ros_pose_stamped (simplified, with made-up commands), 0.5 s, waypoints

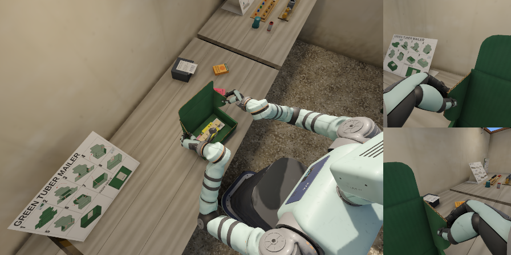R 548 -129 180, 62 44 -65, 58 -82 0, 0, tips 15 33 104, 16 44 104, 4 42 104. L 550 123 180, 62 -44 -65, -58 -81 0, 0, tips 16 -35 105, 19 -47 106, 4 -44 104. Base. Camera 309 301 937, 30 -26 -92, -72 -69 -4
right_pose: {position: {x: 0.5482, y: -0.1295, z: 0.1795}, orientation: {x: -0.865, y: -0.275, z: -0.401, w: 0.126}}
right_gripper: {position: 0.0000}
right_thumb: {thumb_x: 0.0146, thumb_y: 0.0325, thumb_z: 0.1038}
right_index: {index_x: 0.0165, index_y: 0.0442, index_z: 0.1045}
right_middle: {middle_x: 0.0042, middle_y: 0.0422, middle_z: 0.1043}
left_pose: {position: {x: 0.5497, y: 0.1235, z: 0.1802}, orientation: {x: 0.864, y: -0.277, z: 0.400, w: 0.128}}
left_gripper: {position: 0.0000}
left_thumb: {thumb_x: 0.0155, thumb_y: -0.0351, thumb_z: 0.1048}
left_index: {index_x: 0.0190, index_y: -0.0470, index_z: 0.1057}
left_middle: {middle_x: 0.0040, middle_y: -0.0443, middle_z: 0.1045}
base: {forward: 0.0000, left: 0.0000, turn_left: 0.000}

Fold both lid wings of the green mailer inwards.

right_pose: {position: {x: 0.5541, y: -0.0998, z: 0.1785}, orientation: {x: -0.883, y: -0.215, z: -0.405, w: 0.099}}
right_thumb: {thumb_x: 0.0127, thumb_y: 0.0451, thumb_z: 0.0988}
right_index: {index_x: 0.0165, index_y: 0.0355, index_z: 0.1008}
right_middle: {middle_x: 0.0043, middle_y: 0.0375, middle_z: 0.1019}
left_pose: {position: {x: 0.5545, y: 0.0933, z: 0.1796}, orientation: {x: 0.882, y: -0.219, z: 0.405, w: 0.102}}
left_thumb: {thumb_x: 0.0132, thumb_y: -0.0514, thumb_z: 0.0980}
left_index: {index_x: 0.0166, index_y: -0.0354, index_z: 0.1005}
left_middle: {middle_x: 0.0040, middle_y: -0.0407, middle_z: 0.1025}
base: {forward: 0.0000, left: 0.0001, turn_left: 0.000}
